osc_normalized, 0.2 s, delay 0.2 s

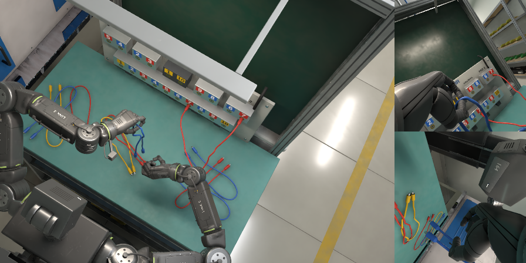R 434 -86 216, 44 81 -40, -90 42 -13, 14, tips 14 21 90, 14 58 92, 5 37 62, -8 34 56, -18 32 50. L 468 -28 411, 45 -32 -83, -82 21 -53, 0, tips 15 -30 90, 16 -44 92, 5 -38 52, -8 -36 47, -18 -35 43. Base. Camera 18 -312 1710, 38 8 -92, 49 -86 13

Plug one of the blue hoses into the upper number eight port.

[0.003, 0.003, -0.002, 0.000, 0.000, 0.000, 0.64, 0.000, 0.000, 0.000, 0.000, 0.000, 0.000, 0.000, 0.000, 0.000, 0.000, 0.000, 0.000, 0.000, 0.000, 0.000, -0.003, 0.002, 0.001, 0.000, 0.000, 0.000, 1.00, 0.000, 0.000, 0.000, 0.000, 0.000, 0.000, 0.000, 0.000, 0.000, 0.000, 0.000, 0.000, 0.000, 0.000, 0.000, 0.000, 0.000, 0.000]
